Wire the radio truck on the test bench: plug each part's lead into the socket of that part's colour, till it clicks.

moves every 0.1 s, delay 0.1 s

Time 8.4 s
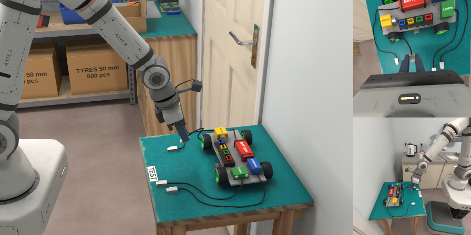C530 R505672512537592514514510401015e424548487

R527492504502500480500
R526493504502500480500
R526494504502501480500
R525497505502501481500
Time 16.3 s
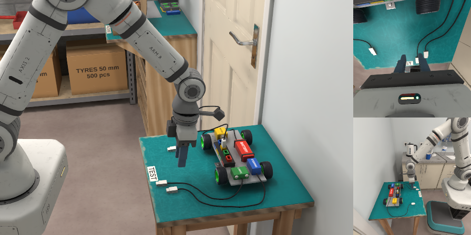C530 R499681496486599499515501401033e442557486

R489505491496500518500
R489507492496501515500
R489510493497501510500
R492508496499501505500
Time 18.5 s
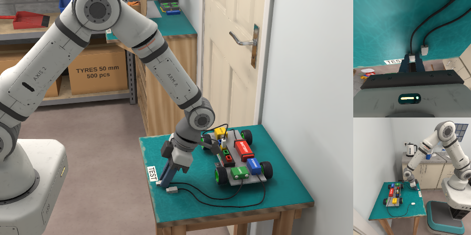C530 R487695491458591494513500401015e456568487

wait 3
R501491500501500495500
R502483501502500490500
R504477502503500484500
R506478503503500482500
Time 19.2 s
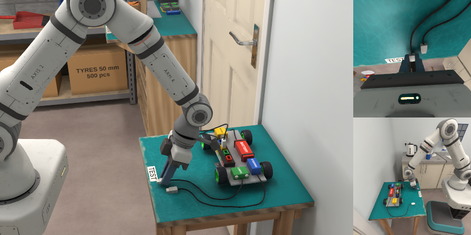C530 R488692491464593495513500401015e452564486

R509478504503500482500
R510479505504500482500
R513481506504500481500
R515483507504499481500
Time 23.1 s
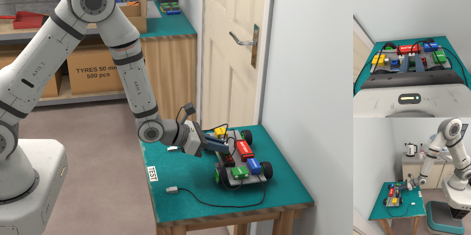C530 R532678509590541516518499402015e452566493

R500514500
R500513500
R500510500
R500507500
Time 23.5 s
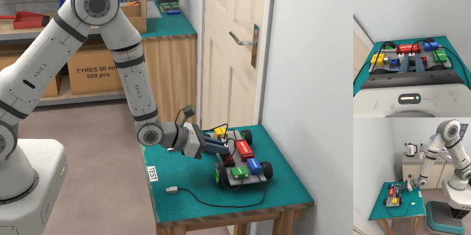C530 R532679509591539516518499402015e454568494

R500503499
R500499499
hold
hold
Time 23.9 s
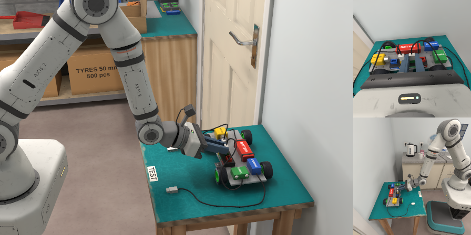C530 R532679509590541517518499402015e453567493

R500499499500501500510
R500499499500501500503
hold
hold
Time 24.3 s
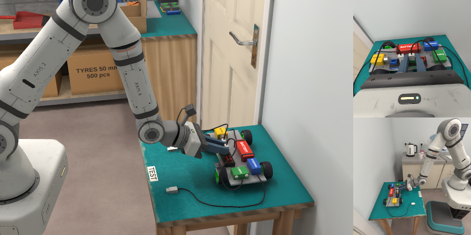C530 R532679509589542516518499402023e453566493

hold
hold
hold
hold
R493498498499499502500
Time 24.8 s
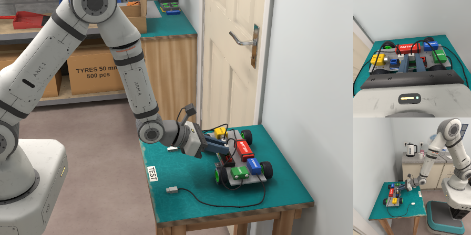C530 R532679509589542516518499402018e453566493

R487496497499499506500
R484496496498499511500
R486499496497499516500
R487501495496499519500
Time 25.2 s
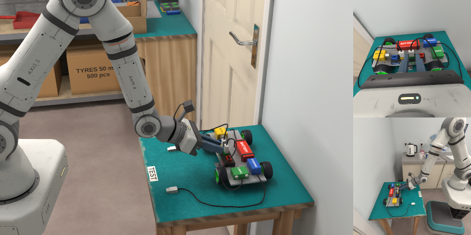C530 R528678508584551516519499402018e448562492

R487500494496499519506
R486500492495499519500
R486501491495499519511
R486501490495499519500
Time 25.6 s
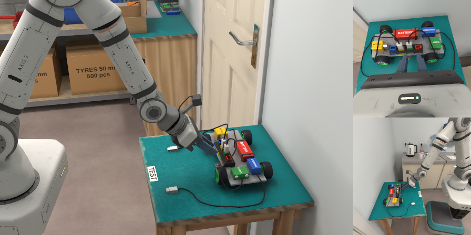C530 R522678505568572513521499402028e439556488

R486501489496500519504
R486501489496500519500
R486501488496500519500
R487502487495500519500
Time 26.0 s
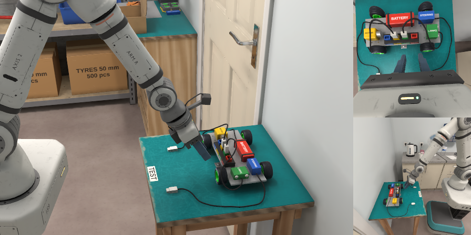C530 R516679501547588509521499402033e435553486

R487503486495500519500
R487503487495500519500
R487503487496501519500
R487503487496501519500
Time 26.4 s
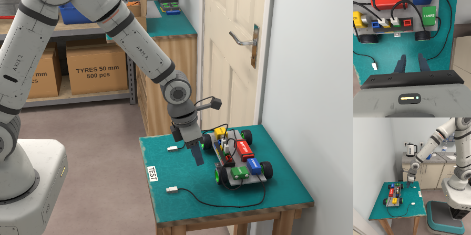C530 R511680496522597504522499402033e436553485

R488503487496501519500
R488503488495500519500
R488504488495500519500
R489504489496500519500
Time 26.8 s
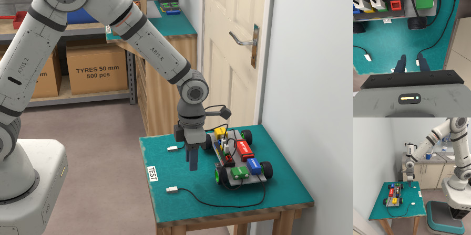C530 R506681491496600498521499402033e442557484

R490504490496501519500
R490504491496500519500
R490504492496500518500
R490507492497501514500
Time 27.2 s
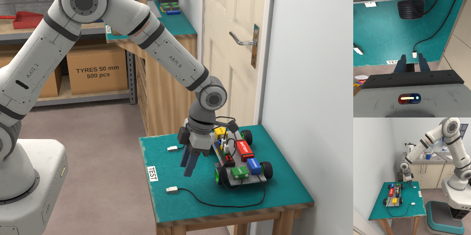C530 R502682487470595493521499402033e450563484

R491509493498501510500
R493508495
R497505498
R498502499
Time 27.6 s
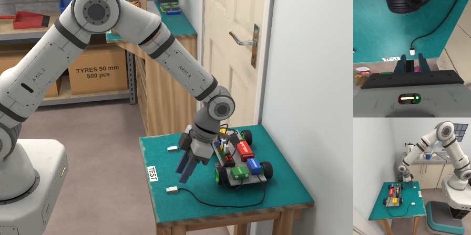C530 R499685485459591491520500402033e456568484

hold
hold
hold
R497507499500501500497
R493515498501501501495
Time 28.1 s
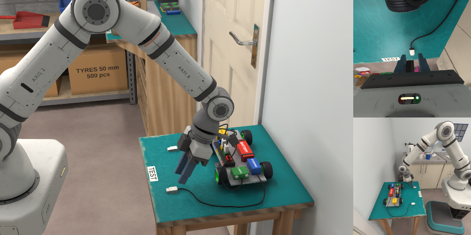C530 R499686485459591491520500402033e456568484

R491519498
R492517498
R493514499
R495510499
